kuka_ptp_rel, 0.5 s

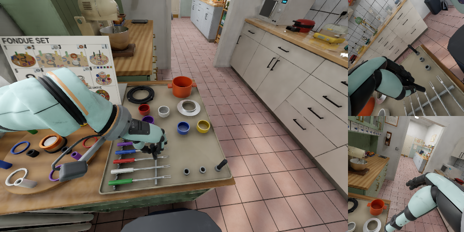R joints 141 90 -54 107 141 -122 125, 397 -223 497, 35 42 -84, 92 -33 22, 81, tips 13 -10 103, 18 89 104, 3 90 105. L joints 87 56 -46 138 115 -82 43, 330 22 139, 1 -2 -100, -12 99 -2, 4, tips 13 -29 104, 20 -46 105, 6 -46 105. Torso joints 166. Base. Head -6 36. Camera 198 -10 425, 64 -9 -76, -11 -99 2

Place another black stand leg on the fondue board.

R: PTP_REL {A1 -0.05, A2 0.03, A3 0.03, A4 -0.02, A5 -0.01, A6 0.02, A7 -0.05}
L: PTP_REL {A1 -18.04, A2 28.61, A3 17.21, A4 2.88, A5 12.26, A6 7.00, A7 -16.06}
L: GRIP(0.0)
